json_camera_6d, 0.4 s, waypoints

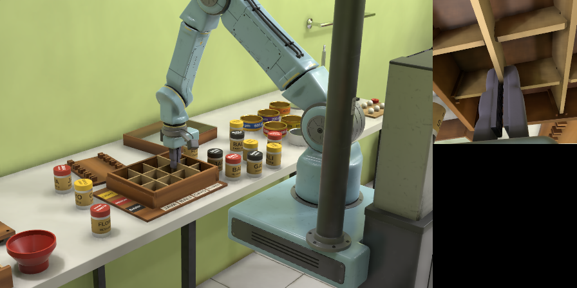R -116 54 1680, -2 94 35, -67 25 -70, 3. Base. Camera 1453, 1 -94 -35
{"arm": {"position": [-0.116, 0.054, 1.680], "rotation": [0.744, 0.245, -0.622, -0.668, 0.249, -0.701], "gripper": 0.003}, "base": [0.000, 0.000, 0.000]}

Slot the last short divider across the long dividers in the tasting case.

{"arm": {"position": [-0.116, 0.063, 1.683], "rotation": [0.745, 0.242, -0.622, -0.667, 0.251, -0.701], "gripper": 0.000}, "base": [0.000, 0.000, 0.000]}
